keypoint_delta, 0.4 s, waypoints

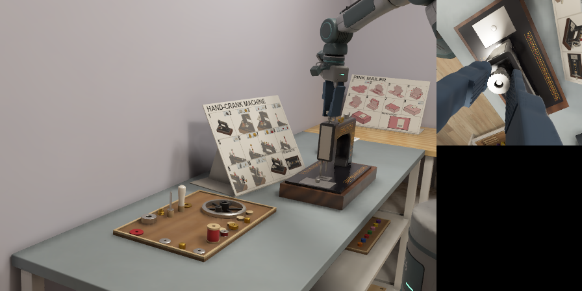R 356 260 1625, 0 100 -1, -26 1 97, 24. Base. Camera 521, 1 23 97, 100 -5 0

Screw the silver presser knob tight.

R509499497465501513536501489 B500500500
